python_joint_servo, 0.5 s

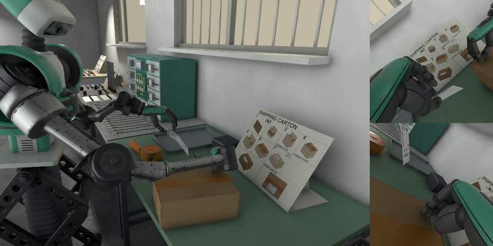R joints 48 23 -35 54 99 -66 -80, 594 -96 117, 12 41 -91, 22 88 42, 0, tips 13 46 120, 24 50 125, 3 51 126, -13 51 122, -27 53 109. L joints 11 32 -36 136 -10 -67 43, 451 73 225, 49 -9 -87, -85 16 -50, 20, tips 15 -27 125, 21 -62 125, 4 -62 125, -12 -62 122, -28 -65 109. Torso joints 322. Base. Camera 281 -880 574, 23 92 -31, 97 -23 1
right.servo_j([0.840, 0.395, -0.610, 0.939, 1.735, -1.146, -1.405])
right.gripper.move(0.000)
right.move_thumb(0.013, 0.046, 0.120)
right.move_index(0.024, 0.050, 0.125)
right.move_middle(0.003, 0.051, 0.126)
right.move_ring(-0.013, 0.051, 0.122)
right.move_little(-0.027, 0.053, 0.109)
left.servo_j([0.190, 0.561, -0.633, 2.370, -0.176, -1.162, 0.745])
left.gripper.move(0.020)
left.move_thumb(0.015, -0.027, 0.125)
left.move_index(0.021, -0.062, 0.125)
left.move_middle(0.004, -0.062, 0.125)
left.move_ring(-0.012, -0.062, 0.122)
left.move_little(-0.028, -0.065, 0.109)
torso.move(0.322)
base.move(0.000, 0.000, 0.000)

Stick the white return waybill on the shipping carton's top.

right.servo_j([0.841, 0.401, -0.611, 0.954, 1.732, -1.149, -1.389])
right.move_thumb(0.011, 0.041, 0.120)
right.move_index(0.023, 0.050, 0.125)
right.move_middle(0.004, 0.050, 0.125)
right.move_little(-0.028, 0.053, 0.109)
left.servo_j([0.088, 1.066, -0.229, 2.320, 0.530, -0.785, 0.601])
left.gripper.move(0.018)
left.move_thumb(0.015, -0.030, 0.125)
left.move_middle(0.004, -0.061, 0.125)
